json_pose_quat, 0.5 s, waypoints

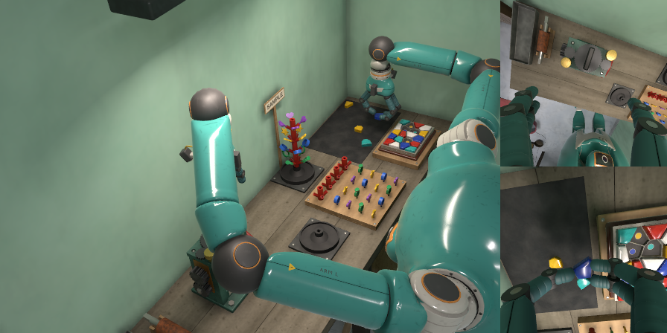R 305 -616 68, 1 0 -100, -94 33 -1, 19, tips 0 -20 130, 12 17 131, -12 16 131. L 501 79 308, 0 0 -100, 0 -100 0, 126, tips 0 75 145, 12 -74 147, -12 -74 147. Base. Camera 78 821 1080, 34 -70 -63, -93 -34 -13
{"right": {"position": [0.305, -0.616, 0.068], "rotation": [0.003, -0.578, 0.816, -0.002], "gripper": 0.019, "thumb": [0.000, -0.020, 0.130], "index": [0.012, 0.017, 0.131], "middle": [-0.012, 0.016, 0.131]}, "left": {"position": [0.501, 0.079, 0.308], "rotation": [0.001, 1.000, 0.002, -0.001], "gripper": 0.126, "thumb": [0.000, 0.075, 0.145], "index": [0.012, -0.074, 0.147], "middle": [-0.012, -0.074, 0.147]}, "base": [0.000, 0.000, 0.000]}

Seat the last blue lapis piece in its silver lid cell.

{"right": {"position": [0.239, -0.603, 0.062], "rotation": [0.000, -0.903, 0.430, -0.002], "gripper": 0.005, "thumb": [0.000, -0.015, 0.127], "index": [0.012, 0.011, 0.129], "middle": [-0.012, 0.012, 0.129]}}
